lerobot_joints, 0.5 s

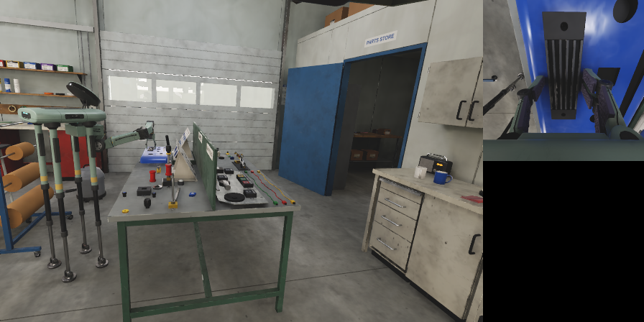R joints 38 105 -85 86 -75 96 0, 779 65 91, 0 0 -100, 76 -65 0, 66. Torso joints 594. Base. Camera -826 -2176 629, 80 55 -23, 57 -82 6
{"j1.pos": 37.7, "j2.pos": 105.1, "j3.pos": -84.8, "j4.pos": 85.7, "j5.pos": -75.2, "j6.pos": 96.2, "j7.pos": -0.3, "grip.pos": 55, "t1.pos": 594.3, "forward.pos": 0.0, "left.pos": 0.0, "turn_left.pos": 0.0}

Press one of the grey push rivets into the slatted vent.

{"j1.pos": 53.9, "j2.pos": 107.7, "j3.pos": -77.5, "j4.pos": 102.6, "j5.pos": -78.2, "j6.pos": 90.9, "j7.pos": 1.1, "grip.pos": 55, "t1.pos": 594.3, "forward.pos": -0.1, "left.pos": -0.1, "turn_left.pos": 0.0}
